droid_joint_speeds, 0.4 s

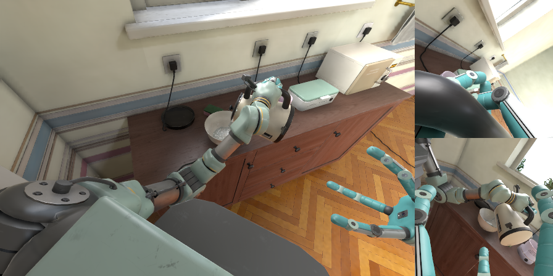R joints 5 45 4 129 -76 68 -160, 360 -152 299, 17 98 0, 98 -17 1, 142, tips 0 -82 147, 71 41 147, -71 41 147. L joints 35 -1 -25 101 138 57 12, 703 75 302, 100 -2 4, -4 -8 100, 16, tips 0 -32 101, 5 -1 145, -10 -3 146. Torso joints 410. Camera 96 34 622, 58 30 -75, 46 -89 0

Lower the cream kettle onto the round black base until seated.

[0.00, 0.00, 0.00, 0.00, 0.00, 0.00, 0.00, 0.00, 0.000, 0.000, 0.000, 0.000, 0.000, 0.000, 0.000, 0.000, 0.000, -0.04, -0.02, 0.05, 0.03, 0.00, -0.06, 0.10, 0.89, 0.000, 0.000, 0.000, 0.000, 0.000, 0.000, 0.000, 0.000, 0.000, 0.000]
